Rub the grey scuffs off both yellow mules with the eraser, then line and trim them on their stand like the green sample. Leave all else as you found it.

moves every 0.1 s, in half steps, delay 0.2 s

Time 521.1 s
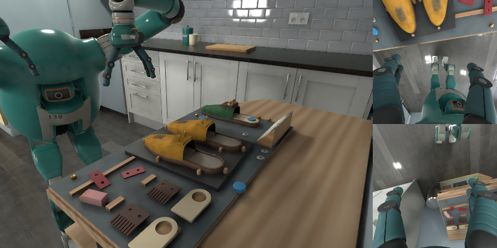C526 R379538406501600500576499565126t500425646i512574647m488574647e314496372 L458545428501600499424500435126t500575645i512426647m488426647e487500495

hold
L500502500
R500502500
Re497490501 Le501492503
Re496482500 Le501484503
R500502500e496480500 L500502500e501480503
Re495478502 Le501480503
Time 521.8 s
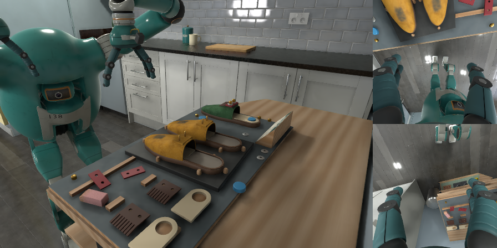C526 R379538406501600500576499565126t500425646i512574647m488574647e313494372 L458545428501600499424500435126t500575645i512426647m488426647e487498495

R501502498e495474502 L500504500e499478502
R501502498e494470504 Le498474504
Re494466504 Le497472503
R500502500e496464505 Le497468503
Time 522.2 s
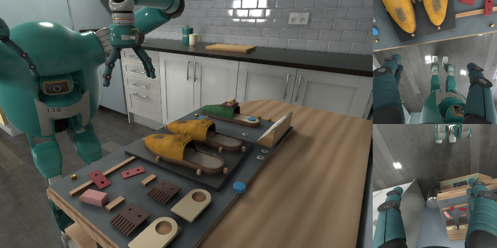C526 R379539406501600500576499565126t500425646i512574647m488574647e312488372 L458545428501600500424500435126t500575645i512426647m488426647e487493496

Re496462505 Le495466502
R500504500e497458507 L500504500e492464503
Re498454510 Le490462502
Re497456512 Le488466501
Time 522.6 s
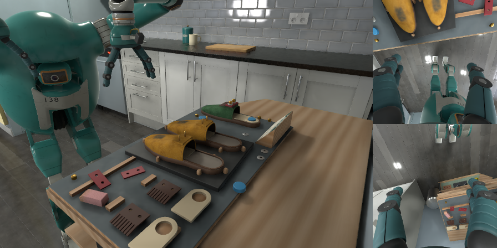C526 R379539406501600501576499565126t500425646i512574647m488574647e311479374 L458546428501600500424501435126t500575645i512426647m488426647e486485497

Re499460513 Le486468502
Re499464513 L500502500e484470501
R501498498e499468513 Le483472503
Re499474513 L500500500e486480502
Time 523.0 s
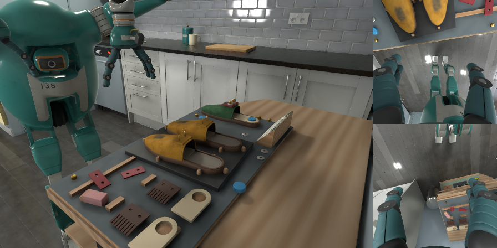C526 R379539406501600501576499565126t500425646i512574647m488574647e311470376 L458546428501600500424500435126t500575645i512426647m488426647e483477497

R500498500e499478513 Le488482503
Re498484510 L499500502e490488502
R498496499498500499500 L500494500e491490505
L500496500
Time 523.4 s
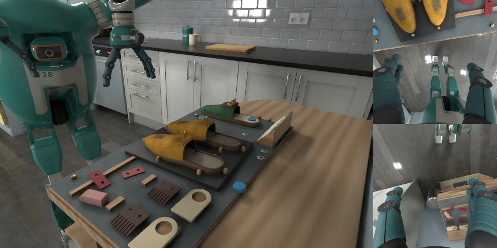C526 R379539406501600501576499565126t500425646i512574647m488574647e311465379 L458546428501600500424500435126t500575645i512426647m488426647e480474497

hold
hold
R502496501
hold
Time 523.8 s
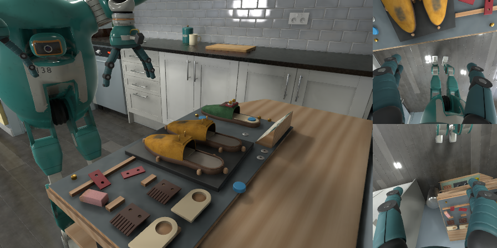C526 R379539406501600501576499565126t500425646i512574647m488574647e311464379 L458546428500600500424500435126t500575645i512426647m488426647e479473497

hold
E507512
E521538
E538569
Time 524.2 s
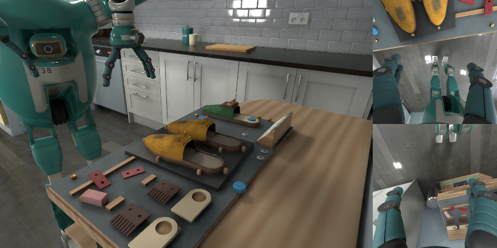C526 R379539406501600500576499565126t500425646i512574647m488574647e311464379 L458545428501600500424500435126t500575645i512426647m488426647e479473498

E550591
E551594
E541576
hold
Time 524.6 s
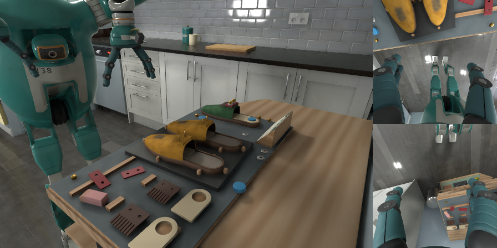C526 R379539406501600500576499565126t500425646i512574647m488574647e311464379 L458545428501600500424500435126t500575645i512426647m488426647e479473498

hold
hold
hold
hold
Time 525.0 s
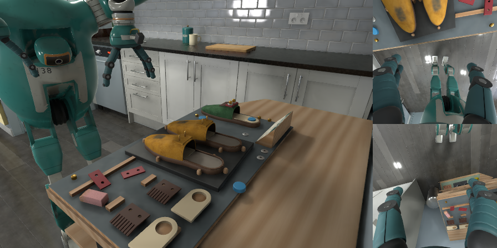C526 R379539406501600500576499565126t500425646i512574647m488574647e311464379 L458545428501600500424500435126t500575645i512426647m488426647e479473498

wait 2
B502500501
B510502507
B522505516
B535508524
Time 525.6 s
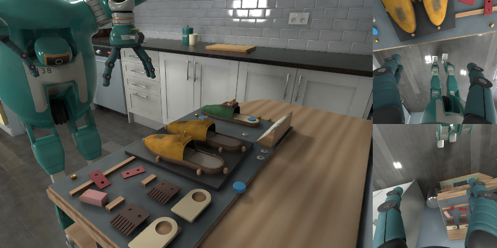C526 R380538406501600500575499566126t500425646i512574647m488574647e313464378 L459545428501600500424500435126t500575645i512426647m488426647e480473498

B545510531
B553512537
L501500499 B558513540
B560514541
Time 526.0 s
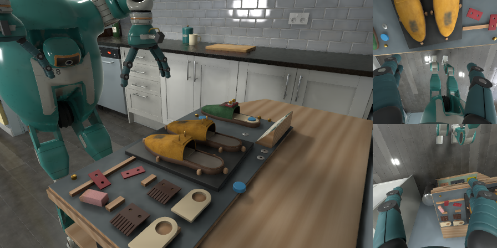C526 R401539398501600500570499571126t500425646i512574647m488574647e339464363 L478545426501600500430500429126t500575645i512426647m488426647e495473498

B558514541
B554512538
B547510533
R496498501 B537508526
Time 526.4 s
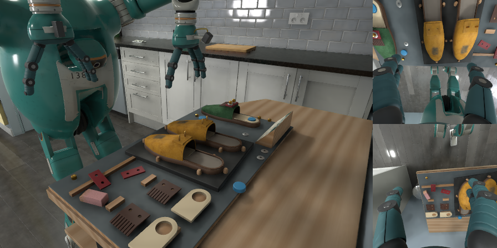C526 R435539388501600501560499580126t500425646i512574647m488574647e378464346 L508546426501600500439500420126t500575645i512426647m488426647e516473499

B526506519
B513503510
hold
hold
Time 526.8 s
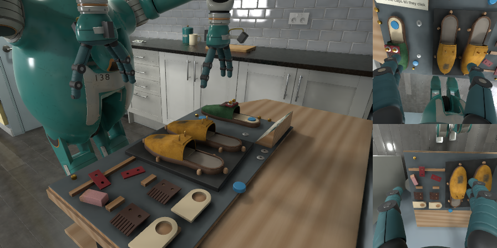C526 R456539385501600501554499584126t500425646i512574647m488574647e397464340 L526546428500600500445500416126t500575645i512426647m488426647e525473501

hold
hold
hold
hold
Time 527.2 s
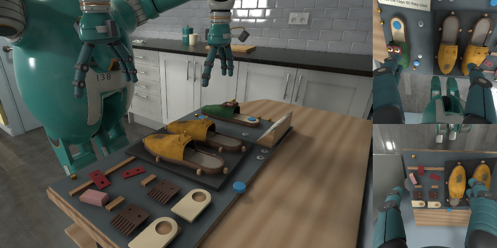C526 R454538385501600500554499584126t500425646i512574647m488574647e396464340 L524545428501600500445500416126t500575645i512426647m488426647e525473501

hold
hold
hold
hold
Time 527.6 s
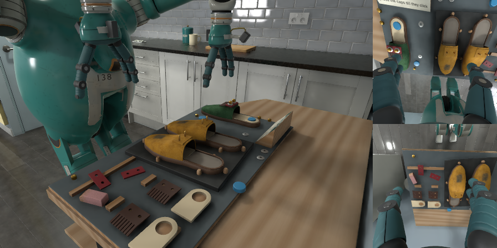C526 R455538385501600501554499584126t500425646i512574647m488574647e397464340 L525545428501600500445500416126t500575645i512426647m488426647e525473501

B502500496
B507500488
B511500482
B509500486
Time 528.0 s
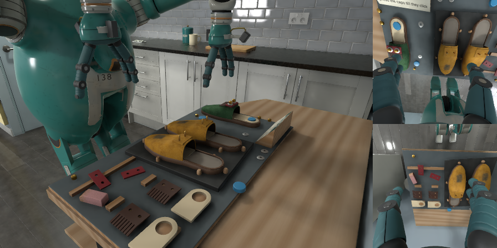C526 R455538384501600500555499584126t500425646i512574647m488574647e396464340 L525545427501600500445500417126t500575645i512426647m488426647e527473499

hold
hold
hold
hold
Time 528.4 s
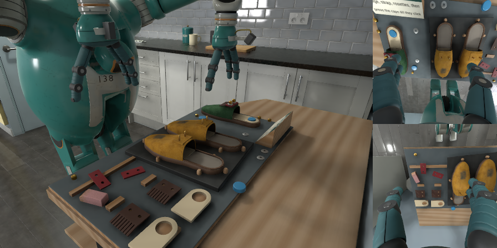C526 R455539381501600501558499582126t500425646i512574647m488574647e395464339 L527546421501600500442501419126t500575645i512426647m488426647e529473494

hold
hold
hold
hold
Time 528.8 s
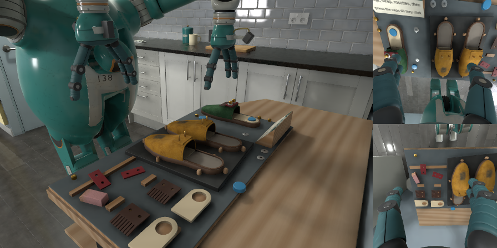C526 R455539381501600501558499582126t500425646i512574647m488574647e395464339 L526545422501600500442500418126t500575645i512426647m488426647e529473494

hold
Rt500501500i500499500m500499500
R504500499t500509500i500491500m500491500
R506500498t500512500i500488500m500488500
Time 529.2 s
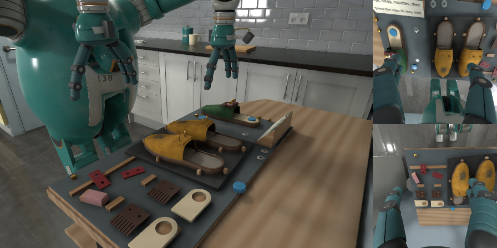C526 R455538381501600500558499582126t500425646i512574647m488574647e394464339 L526545422501600500442500418126t500575645i512426647m488426647e529473495

R504500499t500511500i500489500m500489500
Rt500508499i500490499m500490499
Rt500507500i500489500m500489500
Rt500506500i500489500m500489500
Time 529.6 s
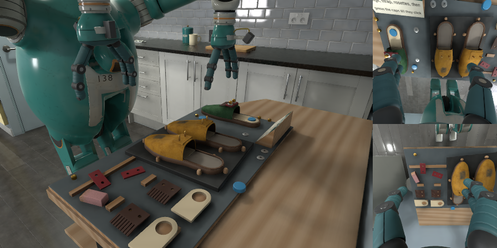C526 R456538381501600500558499582107t500437646i512561647m488561647e395464339 L526545422501600500442500418126t500575645i512426647m488426647e529473495

Rt500506500i500488500m500488500
Rt500507500i500489500m500489500
Rt500507500i500489500m500489500
R502500499t500508500i500488500m500488500
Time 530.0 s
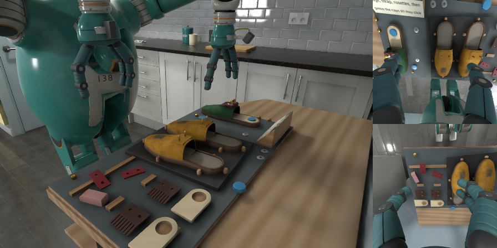C526 R456538381501600500558499582087t500444646i512548647m488548647e395464339 L526545422501600500442500418126t500575645i512426647m488426647e529473495

R503500498499502498500t500509500i500489500m500489500
R509502496498502494500t500509500i500495500m500495500
R517504496499504491500t500509500i500496500m500496500
R521506492499506488500t500509500
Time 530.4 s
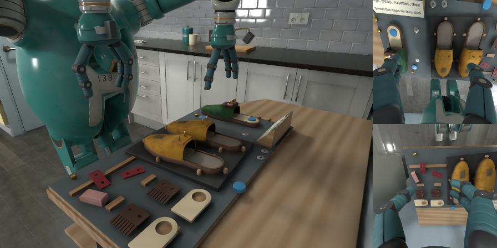C526 R456538381502600500558499581065t500454646i512536647m488536647e395464339 L526545422501600500442500418126t500575645i512426647m488426647e529473495

R529506489498508484500t500503499i500496499m500496499
R535504487498508480500t500513498i500488498m500488498
R541504488497510475500t500502500i500498500m500498500
R545502487499510471500t500511498i500494499m500494499
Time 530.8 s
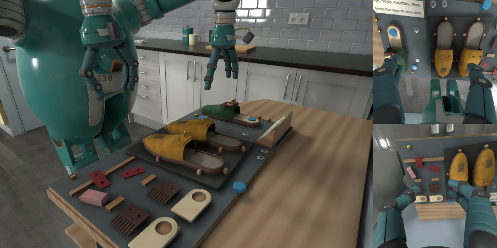C526 R462540379513599499562493578053t500462645i512532646m488532646e395466338 L526545422501600500442500418126t500575645i512426647m488426647e529473495

R550500487501510470500t500498501i500506501m500506501e490518490
R554496486501510467500e492522489
R557492487503512463500
R561486489507514461500
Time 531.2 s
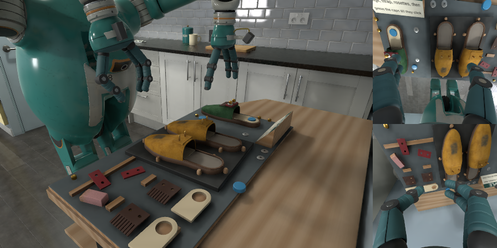C526 R473540376533594497565480574043t500469645i512529646m488529646e393469336 L526545422501600500442500418126t500575645i512426647m488426647e529473495

R565480491510514459500
R565476491513512456500e490516493
R560472494517508456500e485516493
R554468503519504457500e487518492
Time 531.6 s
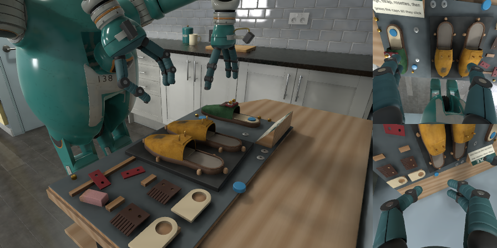C526 R488536374559580498562456565050t500466646i512533647m488533647e392473335 L526545422501600500442500418126t500575645i512426647m488426647e529473495

R546466509520500459500e490522493
R538468515524494461500e488520494
R528468522524490465500e484520492
R518470529525484470500e485520493
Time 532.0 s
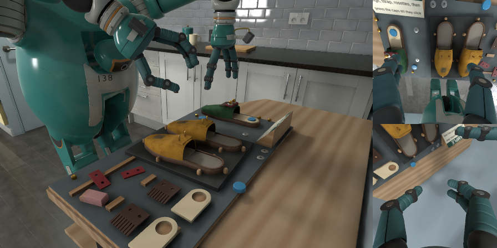C526 R499528376581558508545429554050t500466646i512533647m488533647e389477333 L526545422501600500442500418126t500575645i512426647m488426647e529473494

R506478535523478474500e487520495
R495486541522474479500e485520493
R483498544521470488500e488522494
R474508546515466494500e489520495
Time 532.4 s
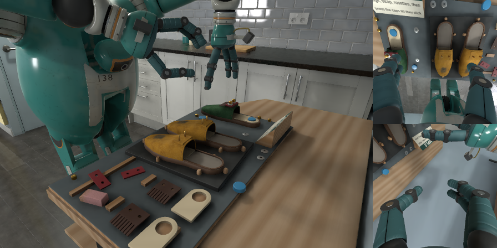C526 R502522383589536528522413544050t500466646i512533647m488533647e387481332 L526545422501600500442500418126t500575645i512426647m488426647e529473494

R465516547509464499500
R459528546500462503500e495514496
R455540540492462506500e502510499
R450550530487462512500e502510499
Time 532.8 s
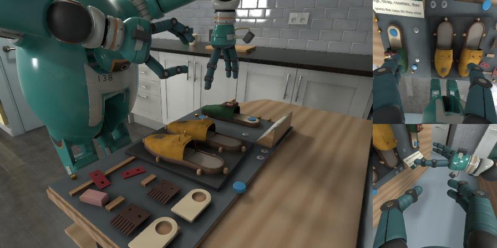C526 R495524394579530554508408539050t500466646i512533647m488533647e385485331 L526545422501600500442500418126t500575645i512426647m488426647e529473494

R448556520483464514500e499510498
R445570509480468520500e500512497
R443574499476472525500e502510499
R442578485473476527500e502508499
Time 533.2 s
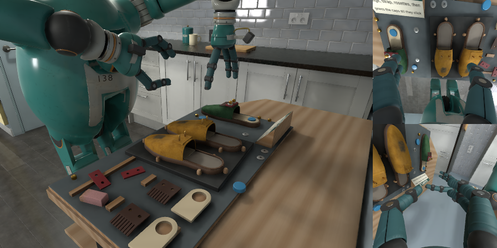C526 R483536400558544569504414551050t500466646i512533647m488533647e384487331 L526545422501600500442500418126t500575645i512426647m488426647e529473495

R446578472470480526500e502508499
R448578461468484528500e500508497
R451572452467488526500e502506499
R453568445464492526500e502506499
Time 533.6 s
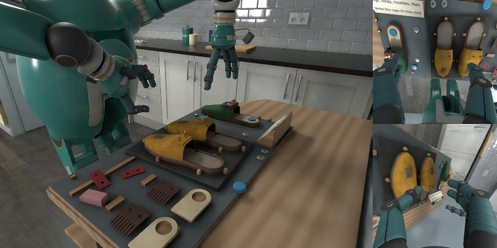C526 R470554395535568565510428569050t500466646i512533647m488533647e384489330 L526545422501600500442500418126t500575645i512426647m488426647e529473495

R457560440463496524500e500506500
R462554436465500523500e502506499
R465546434466502522500e502506499
R471540435467502519500e502506499
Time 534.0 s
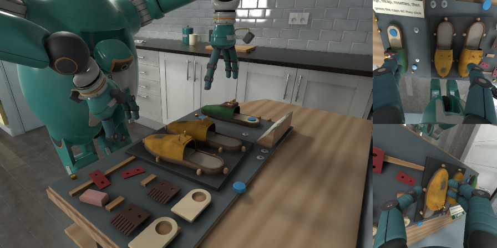C526 R459569382518587545518452586050t500466646i512533647m488533647e384491330 L526545422501600500442500418126t500575645i512426647m488426647e529473495

R475530437469504515500e500504500
R477526443472504513500e502504499
R482520447474504511500e502506499
R485512452476504507500
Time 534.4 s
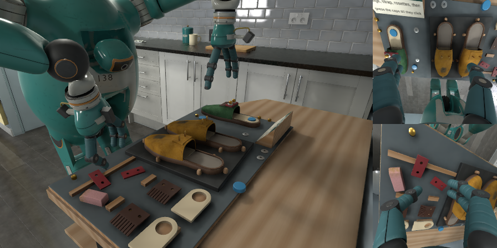C526 R452578367507597522525477594050t500466646i512533647m488533647e384492330 L526545422501600500442500418126t500575645i512426647m488426647e529473494

R488510459480504507500
R488512469485504506500
R493506476488504504500
R496502483491504501500
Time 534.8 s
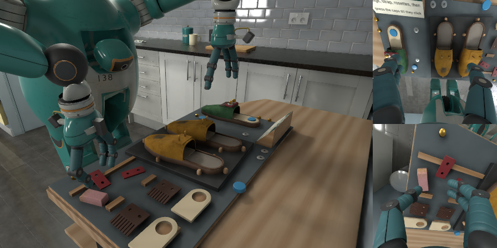C526 R449581356501600506529494596050t500466646i512533647m488533647e384493330 L526545422501600500442500418126t500575645i512426647m488426647e529473494

R499500491496502501500
hold
R500500500
hold
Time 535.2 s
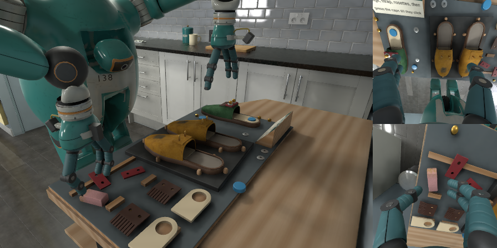C526 R448581353500600500531500595050t500466646i512533647m488533647e384493330 L526545422501600500442500418126t500575645i512426647m488426647e529473495

hold
R495520496t500505500i500495500m500495500 L497506512500488500500t500494500i500506500m500506500
R491538494498500501500 L493512527500476500500t500488500i500512500m500512500
R492538496t500505500i500495500m500495500 L491518536500462500500t500488500i500512500m500512500
R499530498i500499500m500499500 L492520537500448500500t500490500i500511500m500511500
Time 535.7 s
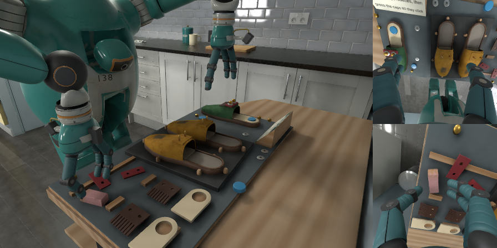C526 R447585352500600500531500595044t500469646i512530647m488530647e384495330 L525547424501600500450500414121t500570646i512432647m488432647e529473497

R500522500t500505499i500496499m500496499 L492522540500440500500t500493500i500511500m500511500
R500514500t500502500i500498500m500498500 L490524541501436502500t500494500i500511500m500511500
R500508500t500505499i500496499m500496499 L490524541501434502500t500495500i500511500m500511500
Rt500499500i500499500m500499500 L490526541500432500500t500494500i500511500m500511500e498494528
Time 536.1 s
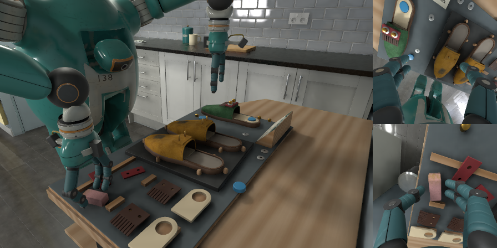C526 R447590352500600500531500595036t500473645i512527646m488527646e385497329 L523551433501600500491500400096t500559646i512446647m488446647e530473504

Rt500499500 L490526541500432500500t500493500i500511500m500511500
L489526540500434500500t500492500i500511500m500511500
L491526539500434500500t500491500i500512500m500512500
L491530539501434502500t500491500i500505500m500505500
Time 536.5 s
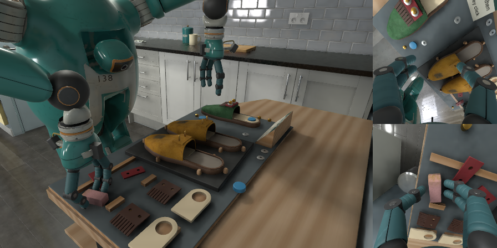C526 R447591352500600500531500595035t500473645i512526646m488526646e386498329 L521557442501600500541499409076t500551646i512458647m488458647e530472511

L490532541501434502500t500491500i500505500m500505500
L490534541500432500500t500492500i500503500m500503500e497504524
L490538541502432499500i500501500m500501500
L491542539501434502500t500498499i500504499m500504499
